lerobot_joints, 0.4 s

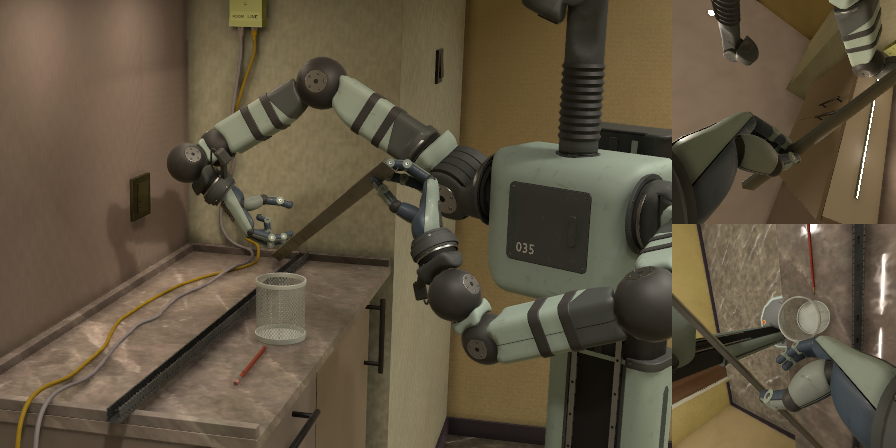R joints 155 48 -46 79 -50 -109 22, 232 -471 195, -82 58 -6, 25 26 -93, 40, tips 13 13 105, 20 65 106, 6 65 105, -9 34 55. L joints 82 20 71 100 -71 -23 -136, 412 -103 343, 33 -85 41, 67 -10 -74, 0, tips 13 -32 104, 17 -43 105, 3 -43 104, -11 -45 103. Torso joints 698. Camera 1569 872 609, -72 -66 -22, -68 73 2
{"right_j1.pos": 154.9, "right_j2.pos": 48.0, "right_j3.pos": -45.9, "right_j4.pos": 78.5, "right_j5.pos": -49.6, "right_j6.pos": -109.0, "right_j7.pos": 22.1, "right_grip.pos": 50, "right_thumb_x.pos": 12.8, "right_thumb_y.pos": 12.7, "right_thumb_z.pos": 104.8, "right_index_x.pos": 20.0, "right_index_y.pos": 65.2, "right_index_z.pos": 105.6, "right_middle_x.pos": 5.5, "right_middle_y.pos": 65.2, "right_middle_z.pos": 105.3, "right_ring_x.pos": -8.5, "right_ring_y.pos": 33.7, "right_ring_z.pos": 55.1, "left_j1.pos": 82.5, "left_j2.pos": 20.4, "left_j3.pos": 70.8, "left_j4.pos": 100.5, "left_j5.pos": -70.9, "left_j6.pos": -23.2, "left_j7.pos": -136.4, "left_grip.pos": 0, "left_thumb_x.pos": 12.8, "left_thumb_y.pos": -31.6, "left_thumb_z.pos": 104.2, "left_index_x.pos": 16.9, "left_index_y.pos": -43.2, "left_index_z.pos": 105.4, "left_middle_x.pos": 3.4, "left_middle_y.pos": -43.3, "left_middle_z.pos": 103.7, "left_ring_x.pos": -10.6, "left_ring_y.pos": -44.8, "left_ring_z.pos": 102.7, "t1.pos": 698.2}

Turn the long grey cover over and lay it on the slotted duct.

{"right_j1.pos": 154.6, "right_j2.pos": 47.9, "right_j3.pos": -45.9, "right_j4.pos": 78.5, "right_j5.pos": -49.7, "right_j6.pos": -108.9, "right_j7.pos": 21.9, "right_grip.pos": 50, "right_thumb_x.pos": 13.0, "right_thumb_y.pos": 12.4, "right_thumb_z.pos": 104.8, "right_index_x.pos": 19.9, "right_index_y.pos": 65.3, "right_index_z.pos": 105.5, "right_middle_x.pos": 5.5, "right_middle_y.pos": 64.8, "right_middle_z.pos": 105.3, "right_ring_x.pos": -8.5, "right_ring_y.pos": 33.7, "right_ring_z.pos": 55.2, "left_j1.pos": 71.4, "left_j2.pos": 12.3, "left_j3.pos": 85.1, "left_j4.pos": 83.0, "left_j5.pos": -72.7, "left_j6.pos": -45.1, "left_j7.pos": -129.4, "left_grip.pos": 0, "left_thumb_x.pos": 13.6, "left_thumb_y.pos": -43.2, "left_thumb_z.pos": 99.8, "left_index_x.pos": 16.7, "left_index_y.pos": -37.5, "left_index_z.pos": 103.3, "left_middle_x.pos": 3.4, "left_middle_y.pos": -43.1, "left_middle_z.pos": 103.6, "left_ring_x.pos": -10.0, "left_ring_y.pos": -40.8, "left_ring_z.pos": 101.0, "t1.pos": 698.6}
